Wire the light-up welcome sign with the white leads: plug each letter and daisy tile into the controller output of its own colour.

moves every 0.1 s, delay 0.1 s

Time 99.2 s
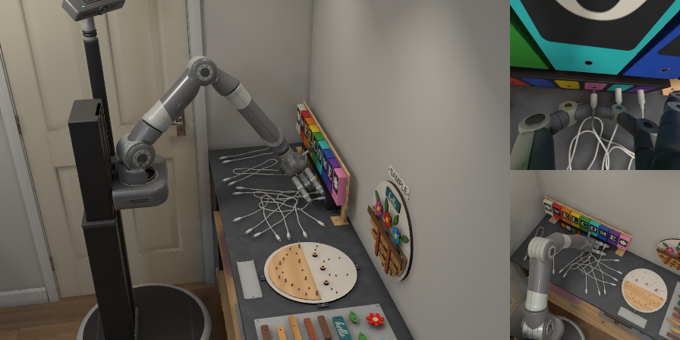C530 R563815747557582500515490402004t500483659i530623659m500510661r470626655e456686742

R504500500
R505500499
R505500500
R504499500
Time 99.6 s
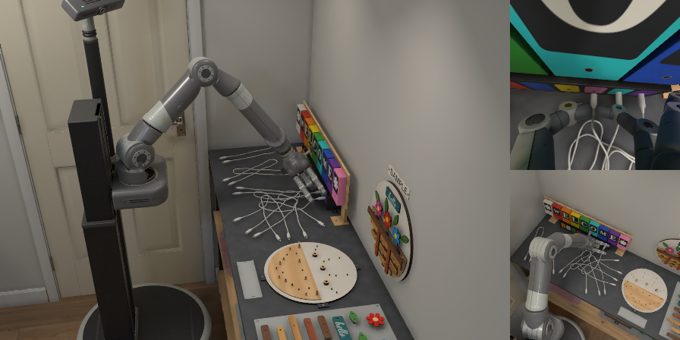C530 R565815747556583500515489402004t500483659i530623659m500510661r470626655e457687742

hold
hold
R503500500
Rt500516490m500476484
R502500500t500506497i500501499m500491495
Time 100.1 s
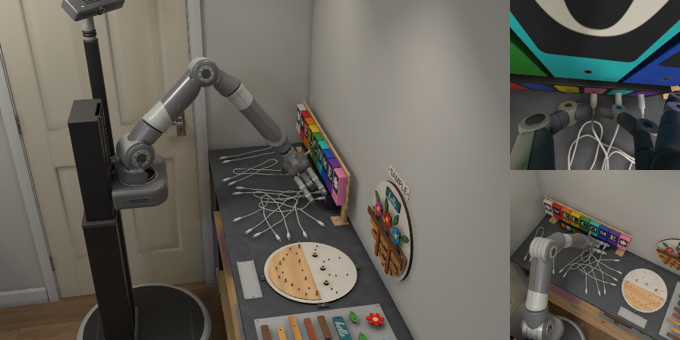C530 R565815747556583500515490402004t500483659i530623659m500510661r470626655e458687741

R501500500t500499500i500501500m500501500
Rt500498500m500502500
R501501500500500499500t500496500i500501499m500504500
R500503501498500494500t500495500i500500501m500505500
